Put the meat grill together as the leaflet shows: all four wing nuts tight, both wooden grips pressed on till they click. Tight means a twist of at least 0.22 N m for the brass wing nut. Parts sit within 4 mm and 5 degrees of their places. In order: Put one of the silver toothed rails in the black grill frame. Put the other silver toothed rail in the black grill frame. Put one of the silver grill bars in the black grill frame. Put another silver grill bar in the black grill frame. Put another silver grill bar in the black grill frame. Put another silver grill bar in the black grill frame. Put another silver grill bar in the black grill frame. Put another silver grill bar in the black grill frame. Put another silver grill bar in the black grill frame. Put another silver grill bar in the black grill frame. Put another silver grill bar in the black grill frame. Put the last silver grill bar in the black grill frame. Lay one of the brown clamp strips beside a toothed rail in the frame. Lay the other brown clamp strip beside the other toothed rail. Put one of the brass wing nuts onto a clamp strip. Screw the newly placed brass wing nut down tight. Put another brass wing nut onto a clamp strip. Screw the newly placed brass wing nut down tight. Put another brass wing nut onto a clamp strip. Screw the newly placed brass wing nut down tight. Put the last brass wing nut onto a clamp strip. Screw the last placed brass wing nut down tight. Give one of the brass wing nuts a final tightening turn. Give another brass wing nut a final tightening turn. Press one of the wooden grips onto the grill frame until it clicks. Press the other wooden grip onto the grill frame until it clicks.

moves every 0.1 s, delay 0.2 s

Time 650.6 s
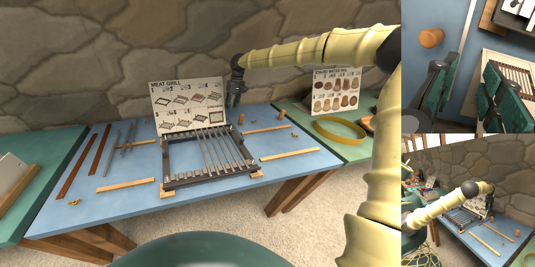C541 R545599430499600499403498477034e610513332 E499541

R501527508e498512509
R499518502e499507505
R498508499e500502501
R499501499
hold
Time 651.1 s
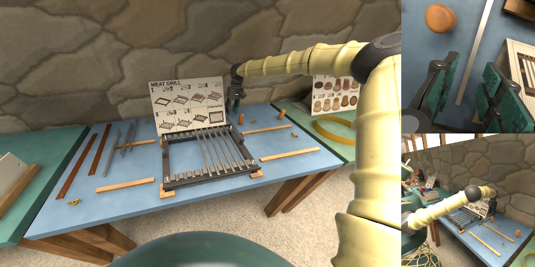C541 R547611435499600500403499477034e608519337 E499541

hold
R499508502500500503500
R498517503499500505500
R498525503499499505500
R498526501e504515506
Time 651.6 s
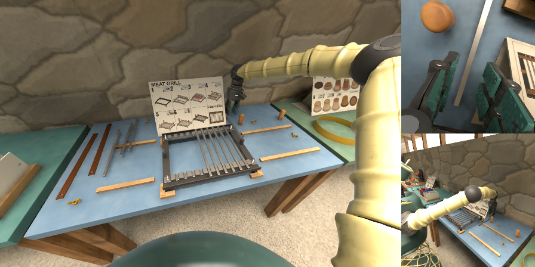C541 R546614436495600500403495477034e609522338 E499541

R498521500500500501500e503513505
R498515499
R499510500
R499506500
hold
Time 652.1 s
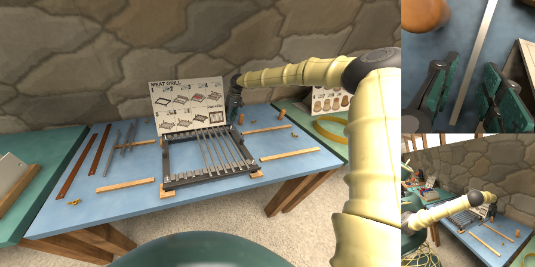C541 R546624436493600499403493477034e610528340 E499541

R500500499
R500500499500500500466
hold
hold
hold
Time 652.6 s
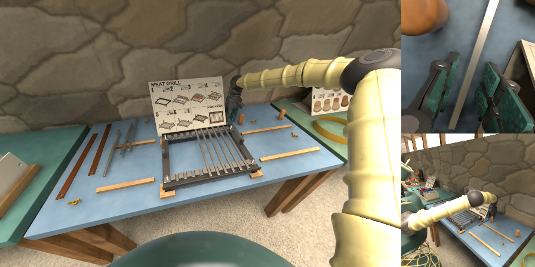C541 R546626436493600499403493477013e610528340 E499541

hold
hold
R500486500
R500472500
R500457500e501484491
R500448500e500482491
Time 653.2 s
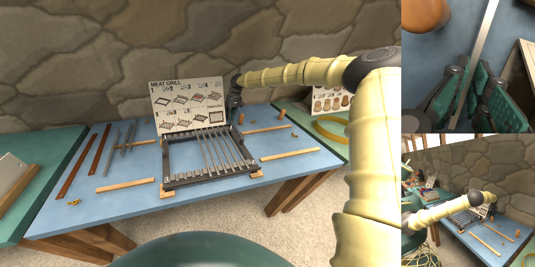C541 R546620436492600499403492477010e610525339 E499541

R501445500e499481490
R501444500e497480490
R500444500e495481491
R499445499e493482492
R498445497e493481491
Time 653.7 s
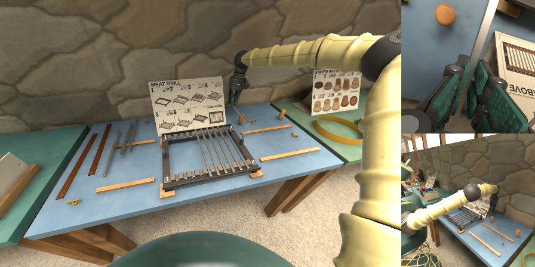C541 R546594436492600499403492477010e610517334 E499541

R495447493e492480491
R486454484500500499500e493478488
R476464474e495478486
R469478466500500498500e496479485
R465490461e497481486
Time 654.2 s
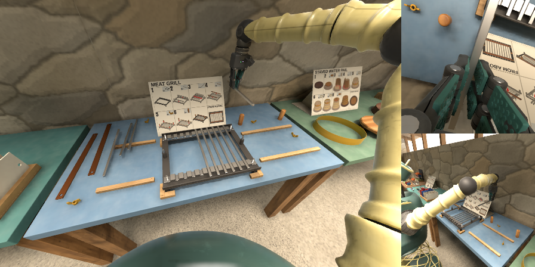C541 R541565429493600500403493477010e607503326 E499541

R464497459499500499500e497483487
R464499459e495484489
R463499460499500499500e493485490
R463499459e490485490
R463499459499500499500e489485490
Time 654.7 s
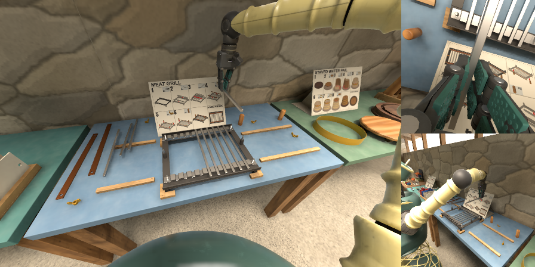C541 R523563410495600500403496477010e606495320 E499541

R463500459499500499500e487485492
R464499460499500499500e485485492
R464501460499500499500e484486492
R464504460e482487494
R466510462499500499500e481488496
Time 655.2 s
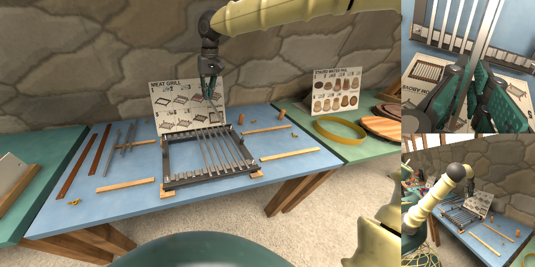C541 R501563385498600501403498477010e597484313 E499541

R472521469e483494501
R479532478e486500507
R489540488499500500500e490506512
R495542495e493509514
R498543498e494511515
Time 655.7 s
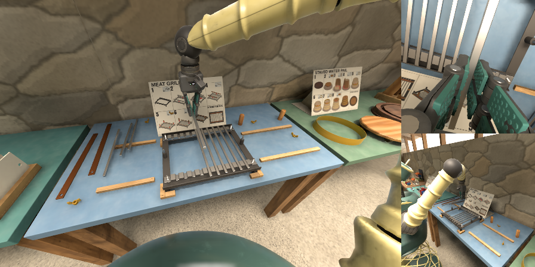C541 R488577370500600501402500478010e588482314 E499541

R500544499e494512516
R500543500e493512516
R500542500e492513516
R500535500e493511514
R500526499e494508511
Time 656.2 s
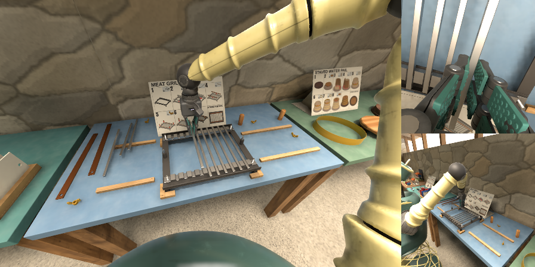C541 R488601370500600500402500478010e584488323 E499541

R500513499e497504506
hold
hold
R500501500
R500504501
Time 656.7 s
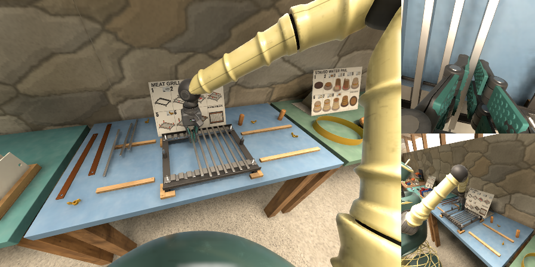C541 R488609370500600500402500478010e582490326 E499541

R500505500
R500504500
R500505499
R500506499
R500505500
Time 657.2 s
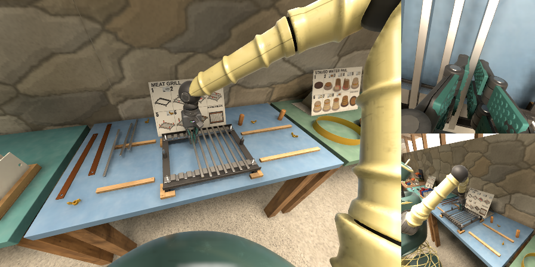C541 R488612370500600500402500478010e581491327 E499541

R500502500
hold
hold
R500500500500500500511
hold
hold
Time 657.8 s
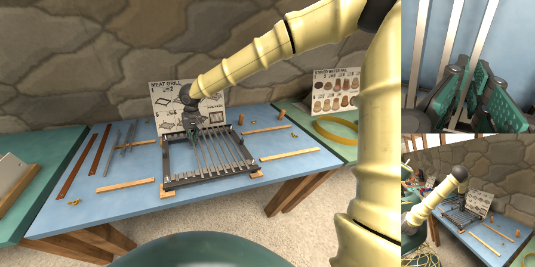C541 R488613370499600500403500478010e581492327 E499541

hold
R500495499
R500486499e505497495
R500475500e508494491
R500466500e509491488
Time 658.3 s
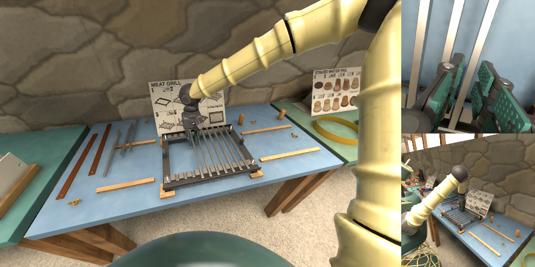C541 R488613370499600500403500478021e581491327 E499541

R499467500e508491488
R499474500e505493491
R500485500
R500494500
hold
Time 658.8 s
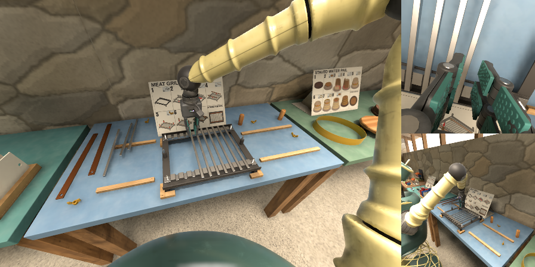C541 R488597370499600501403499478021e585487321 E499541

hold
hold
B499500503
B495500513
B490500527
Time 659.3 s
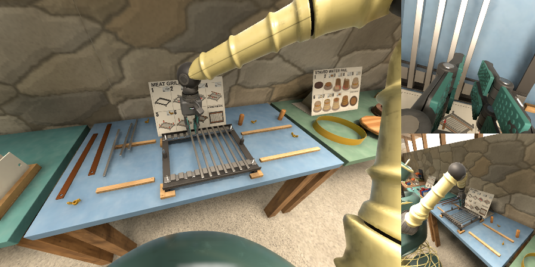C541 R488596370499600500403499478021e586486321 E499541

R498499499 B485499540
R497499499 B481499552
B477499560
B474498567
B473498572
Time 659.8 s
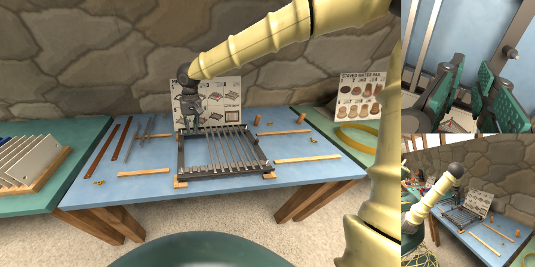C541 R488596370499600500403499478021e585486321 E499541

B472498573
B473498570
B475498566
B477499560
B480499549
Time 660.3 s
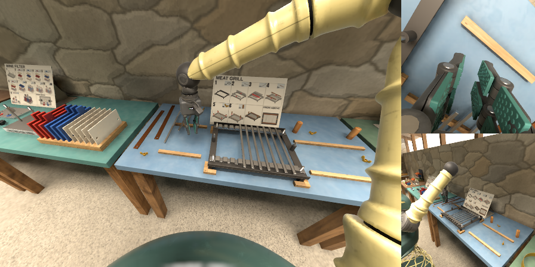C541 R488595370500600500403500478021e585486321 E499541

B484499540
B490500527
R501501501 B495500513
R502500501
hold
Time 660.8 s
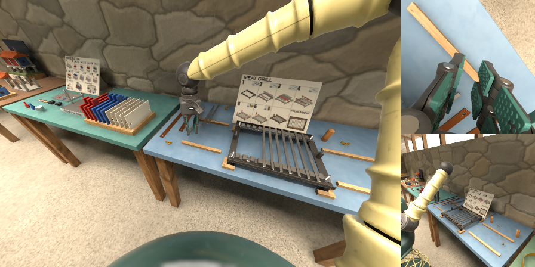C541 R488596370500600500403500478021e585486321 E499541

hold
hold
E495500
E476500
E446500
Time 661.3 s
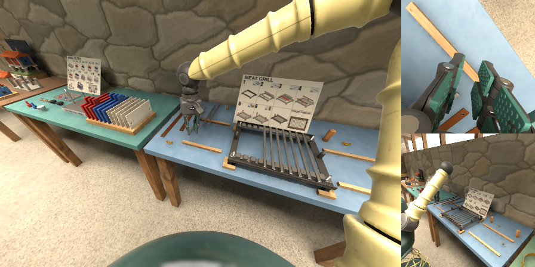C541 R487595370499600500403500477021e585486321 E499541

E417500
E402500
E409500
E436500
hold
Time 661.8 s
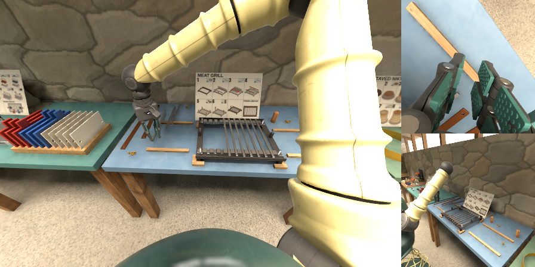C541 R433595354499600500419500441021e542486348 E476541

hold
hold
hold
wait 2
R497500504500492500513
R494500510501484500500
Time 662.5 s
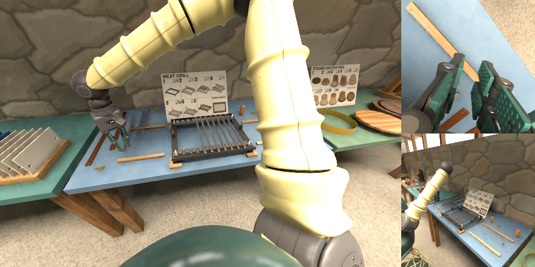C541 R418595345499600500427500432021e527486352 E469541

R492500515501476500500e499517516
R490500517501471500500e499521519
R489500518501469500500e498521518
R489500518501468500500e497521517
R489500518501468499500e496520515
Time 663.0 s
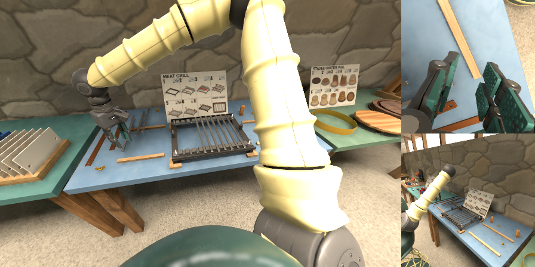C541 R414595352499600501460501408034e527495360 E469541

R489501518502469499500e495519514
R489501518502469500500e496519513
R489500518501468500500e496518512
R489500518501468499500e495518511
R488500519502468499500e494517510
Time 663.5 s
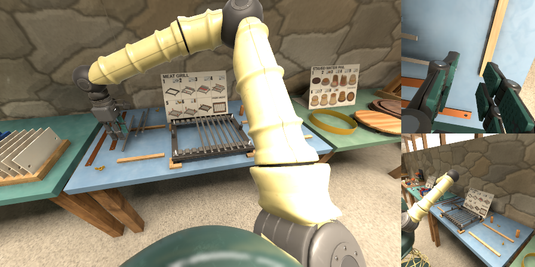C541 R408595363499600503521503402034e524506368 E469541

R489500518502468499500e494517509
R489500518502468499500e494516508
R489500518502469499500e493516508
R488500518502468499500e492515507
R489500518501468498500e492514506
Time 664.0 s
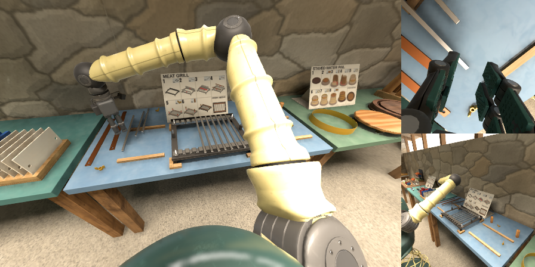C541 R402595373499600505574504433034e521516373 E469541

R489500518501468498500e492514506
R489501518502468498500e492514505
R489503518502469498500e491515505
R490515516502472498500e491518506
R492527513502477499500
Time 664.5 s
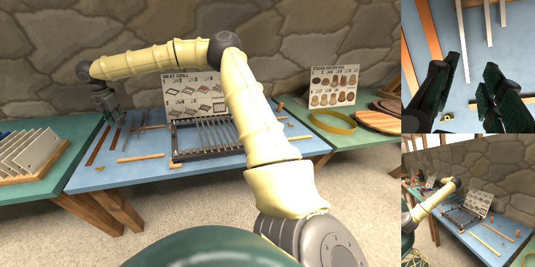C541 R396595383499600507599502488034e516524376 E469541

R495531507501486500500
R498525503500494500500
R500513500
hold
R500500500
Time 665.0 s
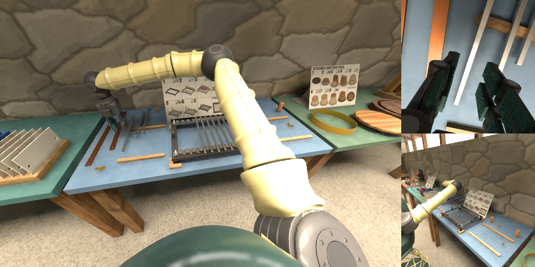C541 R393608388498600507598500517034e513532379 E469541

R500500500
hold
hold
hold
R500500499
hold
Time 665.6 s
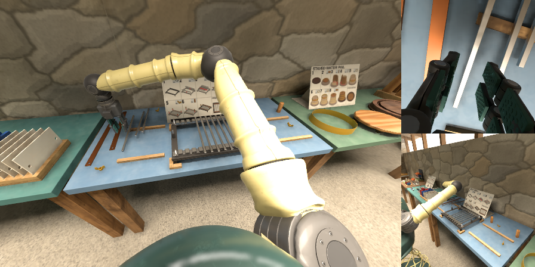C541 R393609388498600508599501517034e513532379 E469541

hold
R500500500
hold
R501505501
R502513502501501500500e502507503
R502520503e501512505
R501525503500501501500
R500524502
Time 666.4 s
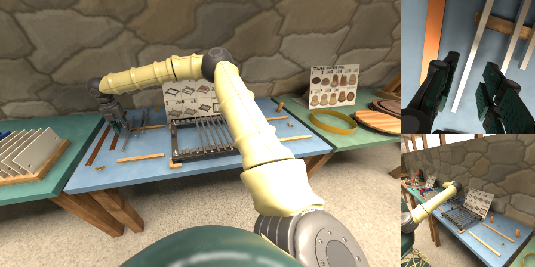C541 R393614389498600508599501516034e513535380 E469541

R500519501500500500500
R500513500
R500508500
R500504500
hold
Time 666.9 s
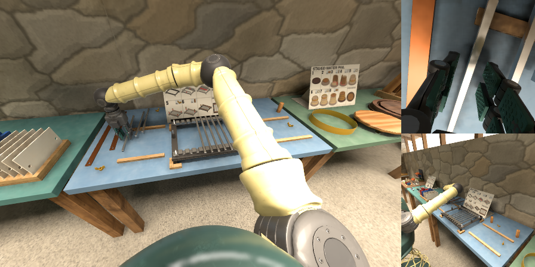C541 R394624390498600508599501516034e512538381 E469541

hold
R500500500500500500466
hold
hold
hold
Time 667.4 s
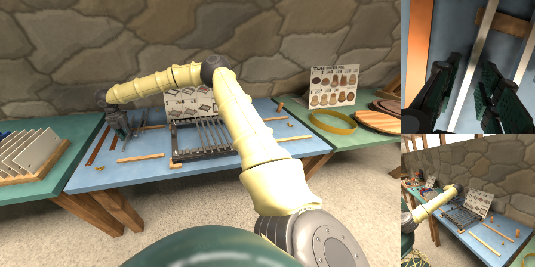C541 R394624390498600508599501516009e512539381 E469541

hold
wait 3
R500486499e502497499
R501471498e505491498
R504457496e509480495
R510450493e514475494
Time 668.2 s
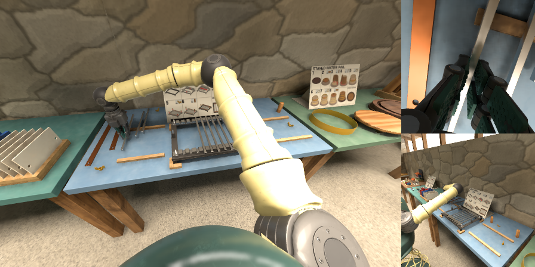C541 R394618389498600508599501516010e514537381 E469541

R524455491e527478497
R538466490499500500500e539480499
R547480489498499499500e547487501
R552491488498499499500e550495503
R553498488498500499500
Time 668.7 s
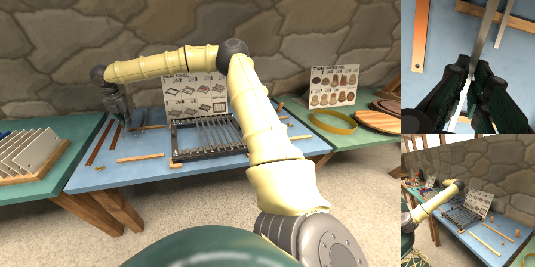C541 R409598385497600507599501516010e531526380 E469541

R554499488498500499500
R554500487498499499500e551501498
R554500488498499499500e552506497
R554501488e552507495
R554500488498500499500e552507493
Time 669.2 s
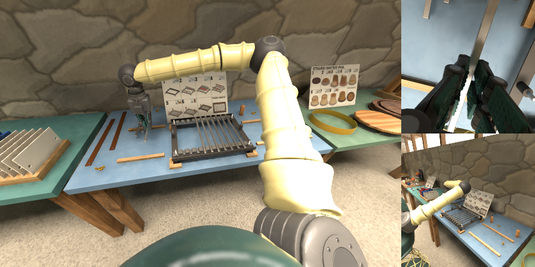C541 R439598378498600504598502517010e560526379 E469541

R554499488498499498500e552509491
R553502488498499498500
R548510489
R541518490499500499500
R525523494
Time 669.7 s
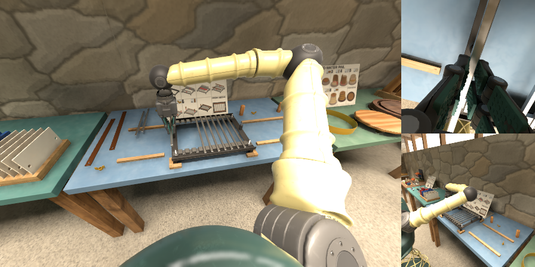C541 R468600372499600502598501518010e589532374 E469541

R510523498e509514502
R502515499e502510503
R501505499500500500500e501502500
Re501499499
hold
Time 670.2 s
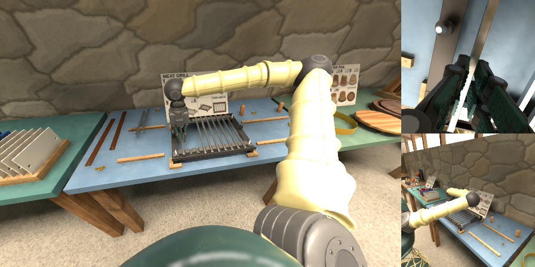C541 R475609370500600500598500518010e595537373 E469541

hold
hold
R500501501
R499503502
R499505501
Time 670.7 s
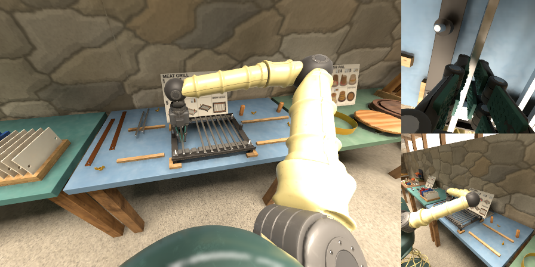C541 R475609371499600500598501518010e595537373 E469541

R500505500
R500505500
R499506500
R499505499
R500503499
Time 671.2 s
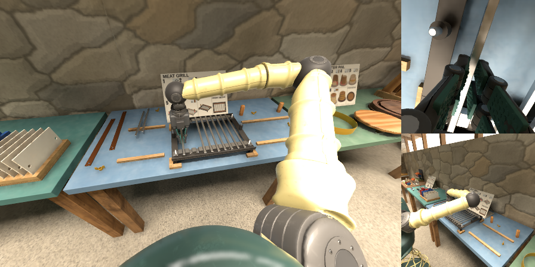C541 R475613371499600501598501518010e595538374 E469541

hold
hold
R500501500500500500511
hold
hold
hold
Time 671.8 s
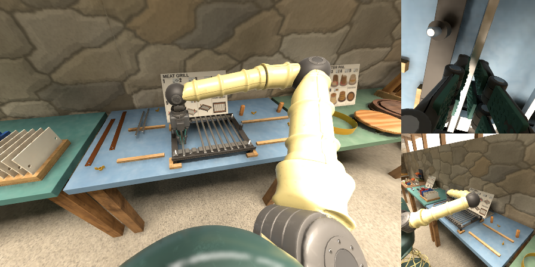C541 R475614371499600500598501518015e595539374 E469541

R499493499
R499482499
R496470502e499490497
R490461507e493487498
R481462515500500499513e483485502
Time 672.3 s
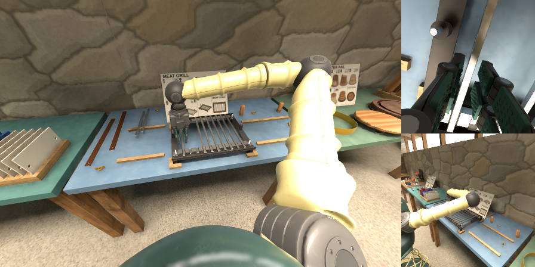C541 R475608371499600500598501518021e595536373 E469541

R472472522e472485506
R464483527499500500500
R461493530499500500500
R461498531499500500500e459497511
R461500532e459499510
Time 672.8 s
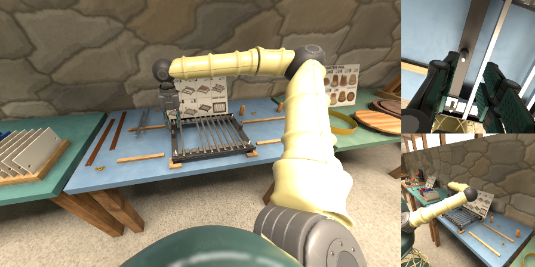C541 R461593382500600499598501518034e579529376 E469541

R461501532500500500500e459500509
R461500531500500500500e458502508
R461501531500500500500e458503507
R461501531500500500500e458503505
R460501531500500501500e456505504
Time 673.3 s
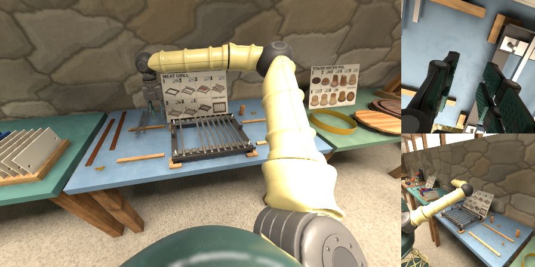C541 R439592400500600497598500518034e555529381 E469541

R460501531500500501500e455507503
R461503531500500500500e453509502
R462507531500500500500e453512501
R467516526
R476527520
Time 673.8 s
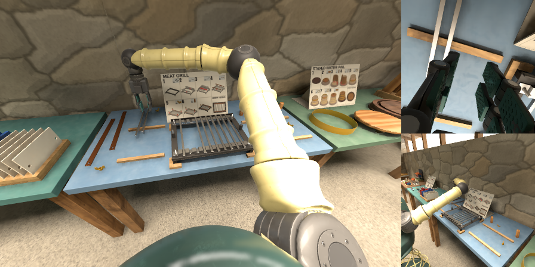C541 R417593417501600494598500518034e529534383 E469541

R486531513
R494529506
R498520501
R500509500500500500500
hold
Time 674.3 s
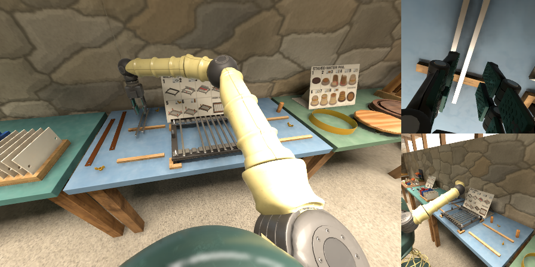C541 R408607425501600494598501518034e519541383 E469541

hold
R501507499500501501489e504507503
R503514498
R503519498
R501518498
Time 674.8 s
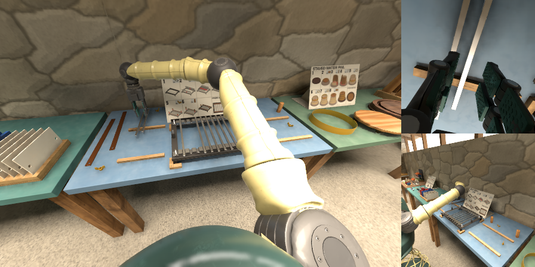C541 R408609425500600494598501518033e520542384 E469541

R500517498
R500515499
R500512499
R500510498
R500508499
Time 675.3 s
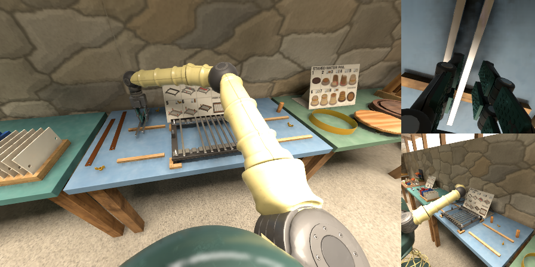C541 R409619424500600494598501518023e521546385 E469541

R500506500e501507502
R500503500e502504501
Re502501500
hold
R500500499500500500477
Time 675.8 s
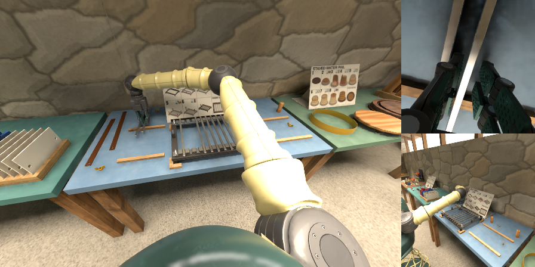C541 R409623424500600494598501517023e521548386 E469541

R500500500
hold
hold
hold
hold
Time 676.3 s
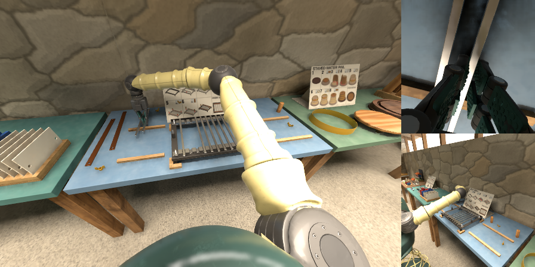C541 R409623424500600494598501518010e521548386 E469541

R500486500
R500471500
R503457497e506481496
R507451492501500500500e512477495
R517456482e524476496
R526467471501500500500e536478497
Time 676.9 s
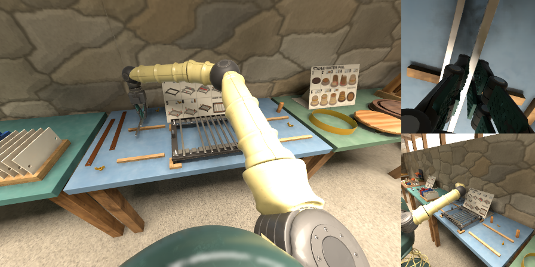C541 R411607422499600494598502517010e524540384 E469541

R532482463e541483498
R534493460e543488498
R534499459e542491497
R534499458500500500500e540492496
R535500457e540494495
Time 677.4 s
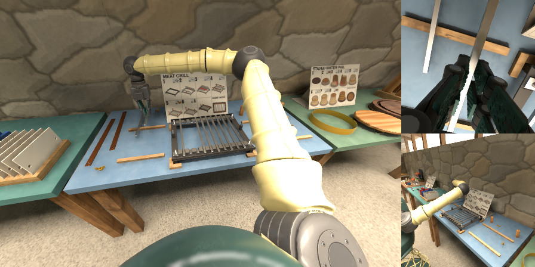C541 R427598403499600496598502517010e546531382 E469541

R536499458e539495494
R538500461500499499500e540497493
R541500464e541499492
R545500470501500499500e545502491
R549500477
